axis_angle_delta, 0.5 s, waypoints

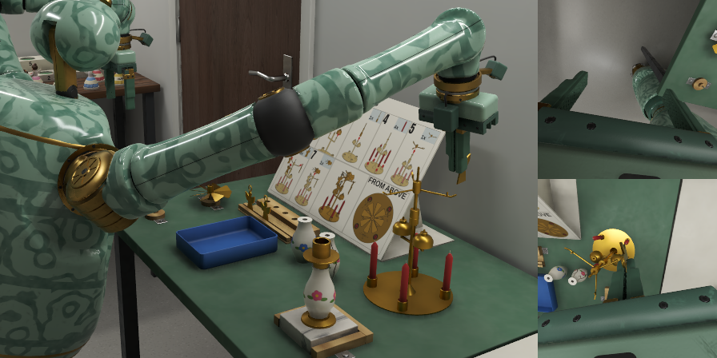R 614 -499 257, 20 5 -98, 25 -97 0, 2. L 390 366 202, 0 0 -100, 0 -100 0, 110. Base. Camera -239 -1266 636, 51 79 -35, 84 -54 1

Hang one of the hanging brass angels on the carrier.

right position: -0.5 -2.2 -6.5; rotation: -0.02 -0.02 1.00 9.4; gripper: 0.0
left position: 0.0 0.0 0.0
base: 0.0 0.0 0.0
